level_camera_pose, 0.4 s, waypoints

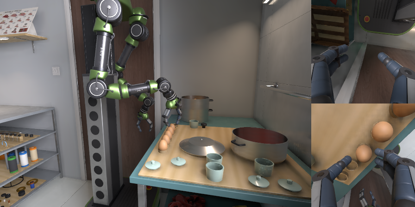R 95 294 986, -3 100 -2, -88 -4 -48, 49, tips 0 -34 145, 12 32 147, -12 33 147. L -90 452 1330, 14 99 -3, -96 15 23, 64, tips 0 41 145, 12 -40 146, -12 -40 146. Base. Camera 1163, 0 18 98, 100 1 0
R524573497497600498412496452049t500500500i500500500m500500500 L478613582514599497404515523064t500500500i500500500m500500500 B500500500

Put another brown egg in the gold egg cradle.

R524579497497600498412497452049 L478613582514599497404515523063t500499500
